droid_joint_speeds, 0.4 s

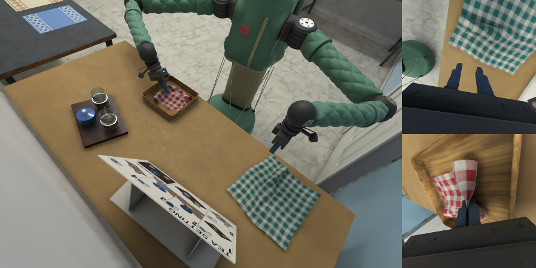R joints 69 65 -75 119 100 -61 54, 670 -225 832, 7 57 -82, -9 -82 -57, 3. L joints 81 60 -70 105 -92 102 -54, 758 383 949, 0 0 -100, 99 -14 0, 30. Torso joints 541. Base. Camera 1325 276 1618, -54 -21 -81, -51 85 12

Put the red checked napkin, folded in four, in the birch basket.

[0.00, 0.00, 0.00, 0.00, 0.00, 0.00, 0.00, 0.73, 0.00, 0.00, 0.00, 0.00, 0.00, 0.00, 0.00, 0.72, 0.000, 0.000, 0.000, 0.000]
